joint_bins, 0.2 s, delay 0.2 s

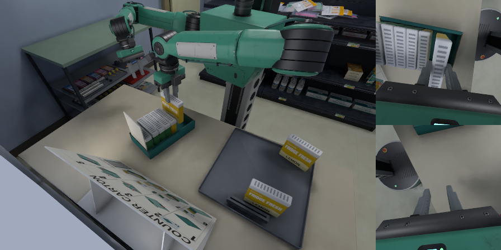R joints 103 74 -93 125 -71 78 -35, 454 -282 160, 4 35 -94, 100 -7 1, 34. L joints 115 18 -103 106 -68 79 -10, 488 -10 176, 0 -1 -100, -100 6 0, 28. Torso joints 578. Base. Camera 875 440 617, -51 -48 -71, -68 73 -1

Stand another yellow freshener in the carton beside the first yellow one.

128 128 128 128 128 128 128 79 125 127 119 142 103 114 145 43 128 128 128 128
